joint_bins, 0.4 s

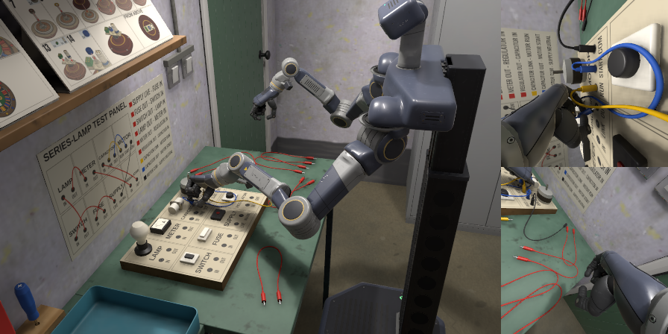R joints 44 55 -40 92 51 -94 -9, 552 -262 160, 0 0 -100, 91 42 0, 10, tips 17 29 106, 18 65 108, 6 43 74, -10 40 67, -21 39 60. L joints 39 58 -81 80 12 -55 -1, 667 232 53, 43 57 -69, -80 60 0, 0, tips 17 -38 105, 19 -58 108, 6 -45 62, -10 -43 56, -22 -42 51. Torso joints 576. Base. Camera 80 1294 874, 29 -82 -50, -95 -30 -5

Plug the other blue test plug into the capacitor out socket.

128 128 128 128 128 128 128 28 128 128 128 128 128 128 128 128 128 128 128 128 128 128 128 128 127 128 131 127 124 129 0 127 132 131 127 125 131 128 128 128 128 128 128 128 128 127 128 128 128 128
